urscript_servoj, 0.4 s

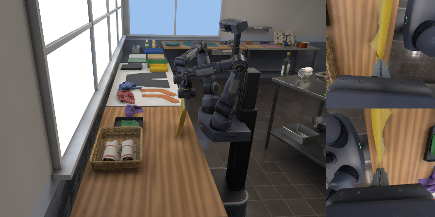R joints -28 20 20 98 -17 82 -36, 328 -12 258, -6 0 -100, 100 0 -6, 2. L joints 45 -3 54 111 -17 79 -75, 328 229 238, -6 0 -100, -100 0 6, 2. Torso joints 490. Base. Camera 616 1813 905, -8 -92 -39, -100 8 2
servoj([-0.4891, 0.3456, 0.3453, 1.7067, -0.3046, 1.4291, -0.6359]) # right
rq_move(251) # right
servoj([0.7767, -0.0459, 0.9485, 1.9317, -0.3048, 1.3706, -1.3122]) # left
rq_move(251) # left
set_torso([0.490])
set_base([0.000, 0.000, 0.0000])

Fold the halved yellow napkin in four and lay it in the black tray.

servoj([-0.4477, 0.4416, 0.3193, 1.6232, -0.3157, 1.4425, -0.6960]) # right
rq_move(255) # right
servoj([0.7046, 0.1811, 0.9724, 1.8399, -0.4590, 1.4318, -1.1590]) # left
rq_move(250) # left
